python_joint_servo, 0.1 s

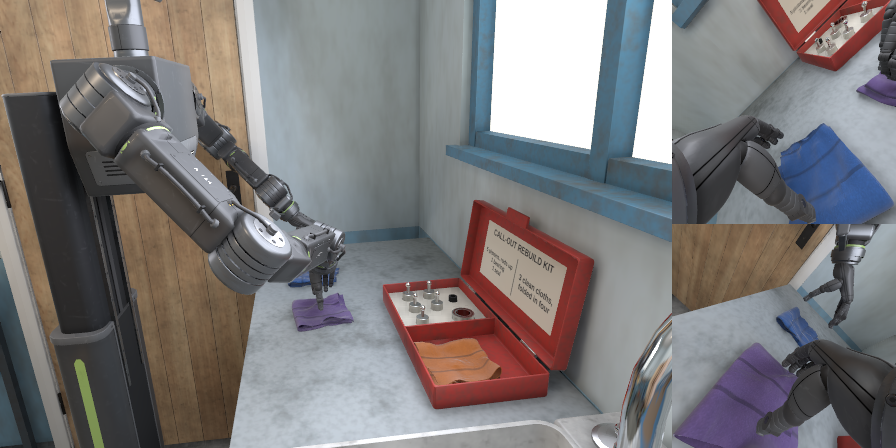R joints 42 23 -82 90 66 -46 -35, 375 49 44, 0 1 -100, -6 100 1, 70, tips 12 -2 105, 18 80 106, 3 80 105, -10 81 102, -23 79 90. L joints 8 70 -56 124 5 -51 77, 369 277 81, 0 0 -100, -100 -1 0, 81, tips 12 11 103, 18 -89 104, 3 -89 105, -11 -90 102, -23 -87 86. Torso joints 851. Base. Camera 348 -926 514, 8 96 -28, 99 -9 -5
right.servo_j([0.727, 0.403, -1.426, 1.579, 1.153, -0.806, -0.608])
right.gripper.move(0.070)
right.move_thumb(0.012, -0.002, 0.105)
right.move_index(0.018, 0.080, 0.106)
right.move_middle(0.003, 0.080, 0.105)
right.move_ring(-0.010, 0.081, 0.102)
right.move_little(-0.023, 0.079, 0.090)
left.servo_j([0.144, 1.229, -0.973, 2.168, 0.082, -0.898, 1.337])
left.gripper.move(0.081)
left.move_thumb(0.012, 0.011, 0.103)
left.move_index(0.018, -0.089, 0.104)
left.move_middle(0.003, -0.089, 0.105)
left.move_ring(-0.011, -0.090, 0.102)
left.move_little(-0.023, -0.087, 0.086)
torso.move(0.851)
base.move(0.000, 0.000, 0.000)

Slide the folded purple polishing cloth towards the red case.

right.servo_j([0.718, 0.395, -1.429, 1.554, 1.158, -0.792, -0.628])
right.gripper.move(0.056)
right.move_thumb(0.013, 0.006, 0.105)
right.move_index(0.018, 0.077, 0.106)
right.move_middle(0.003, 0.078, 0.105)
right.move_ring(-0.010, 0.080, 0.102)
right.move_little(-0.024, 0.080, 0.090)
left.move_thumb(0.013, 0.011, 0.103)
left.move_middle(0.003, -0.090, 0.105)
left.move_little(-0.023, -0.088, 0.086)
